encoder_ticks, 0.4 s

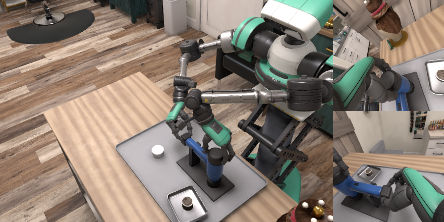R joints 61 54 -59 111 -117 44 -111, 544 -65 132, -1 69 -72, 100 0 -1, 19, tips 15 23 124, 15 68 125, 7 45 63, -10 43 56, -22 42 51. L joints 117 8 -115 63 102 -114 153, 543 108 176, 0 -1 -100, 28 -96 1, 56, tips 15 -12 124, 24 -82 126, 6 -83 125, -10 -41 66, -22 -39 59. Torso joints 254. Base. Camera 1016 555 957, -40 -63 -66, -81 58 -6
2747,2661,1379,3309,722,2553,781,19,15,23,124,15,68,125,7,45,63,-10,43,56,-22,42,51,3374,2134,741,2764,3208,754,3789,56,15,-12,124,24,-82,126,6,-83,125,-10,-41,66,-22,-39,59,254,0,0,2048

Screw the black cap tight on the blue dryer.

2749,2661,1380,3310,724,2555,781,4,16,43,119,17,52,120,7,45,63,-10,43,56,-21,42,51,3437,2218,729,2975,3092,881,3576,36,18,-47,116,22,-63,122,6,-64,121,-10,-41,62,-21,-39,56,253,0,0,2048
